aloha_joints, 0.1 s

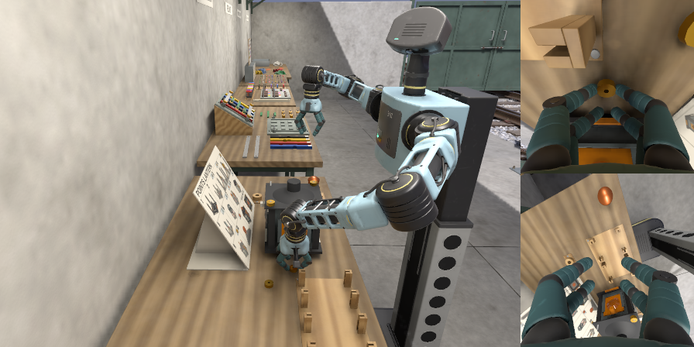R joints 98 84 -77 135 -75 104 75, 327 -291 295, 1 0 -100, -93 38 -1, 38, tips 19 -27 131, 19 27 131, -19 27 131, -19 -27 131. L joints 73 60 -105 105 90 -50 -140, 416 196 16, 0 -34 -94, 100 0 0, 20, tips 18 17 131, 19 -19 131, -19 -12 129, -19 13 129. Torso joints 737. Base. Camera 492 1059 676, 2 -92 -39, -100 -2 0
[1.273, 1.051, -1.834, 1.832, 1.562, -0.868, -2.436, 0.18, 0.018, 0.017, 0.131, 0.019, -0.019, 0.131, -0.019, -0.012, 0.129, -0.019, 0.013, 0.129, 1.712, 1.471, -1.341, 2.353, -1.302, 1.818, 1.300, 0.34, 0.019, -0.027, 0.131, 0.019, 0.027, 0.131, -0.019, 0.027, 0.131, -0.019, -0.027, 0.131, 0.737, 0.000, 0.000, 0.000]

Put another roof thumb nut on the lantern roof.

[1.273, 1.051, -1.835, 1.832, 1.562, -0.867, -2.435, 0.04, 0.018, 0.004, 0.126, 0.019, 0.000, 0.123, -0.019, 0.001, 0.123, -0.019, 0.000, 0.123, 1.712, 1.471, -1.341, 2.353, -1.302, 1.818, 1.300, 0.34, 0.019, -0.027, 0.131, 0.019, 0.027, 0.132, -0.019, 0.027, 0.131, -0.019, -0.026, 0.131, 0.737, 0.000, 0.000, 0.000]
